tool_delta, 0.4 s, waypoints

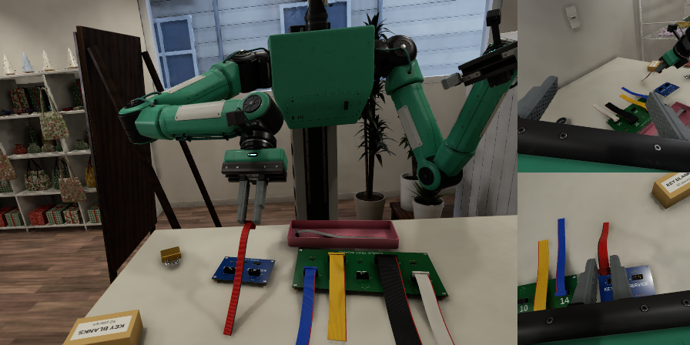R -38 239 505, -17 72 -67, -97 1 25, 16. L 414 41 638, -72 7 -69, -63 37 68, 110. Camera 363, -3 30 95, 100 9 0

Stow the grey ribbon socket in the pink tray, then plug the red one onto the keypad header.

R453502549500500500484 L500500500500500500500
